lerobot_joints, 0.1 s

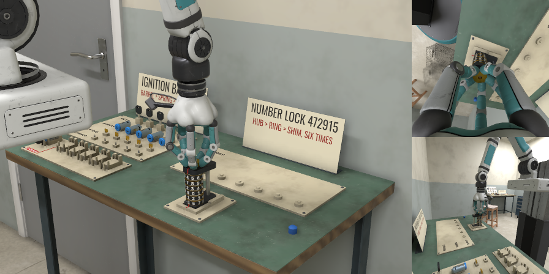R joints -2 35 128 0 17 28, 454 18 111, 1 0 -100, 91 -42 1, 17, tips 0 -17 145, 14 -8 147, 9 13 145, -7 15 146, -16 -4 146. Torso joints 869. Base. Camera -225 -894 593, 58 74 -35, 78 -62 -1
{"j1.pos": -2.5, "j2.pos": 34.8, "j3.pos": 127.8, "j4.pos": -0.2, "j5.pos": 16.9, "j6.pos": 27.9, "grip.pos": 11, "thumb_x.pos": 0.0, "thumb_y.pos": -17.0, "thumb_z.pos": 145.1, "index_x.pos": 14.1, "index_y.pos": -7.6, "index_z.pos": 146.5, "middle_x.pos": 9.4, "middle_y.pos": 12.6, "middle_z.pos": 144.9, "ring_x.pos": -6.7, "ring_y.pos": 14.7, "ring_z.pos": 145.9, "little_x.pos": -16.1, "little_y.pos": -4.5, "little_z.pos": 146.1, "t1.pos": 869.1, "forward.pos": 0.0, "left.pos": 0.0, "turn_left.pos": 0.0}

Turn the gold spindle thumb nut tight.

{"j1.pos": -2.3, "j2.pos": 34.9, "j3.pos": 127.8, "j4.pos": 1.0, "j5.pos": 17.2, "j6.pos": 53.0, "grip.pos": 1, "thumb_x.pos": 0.0, "thumb_y.pos": -10.9, "thumb_z.pos": 142.0, "index_x.pos": 2.4, "index_y.pos": -1.4, "index_z.pos": 139.7, "middle_x.pos": 4.1, "middle_y.pos": 5.7, "middle_z.pos": 140.0, "ring_x.pos": -2.5, "ring_y.pos": 2.7, "ring_z.pos": 139.3, "little_x.pos": -3.3, "little_y.pos": -1.7, "little_z.pos": 139.1, "t1.pos": 869.0, "forward.pos": 0.0, "left.pos": -0.1, "turn_left.pos": 0.0}
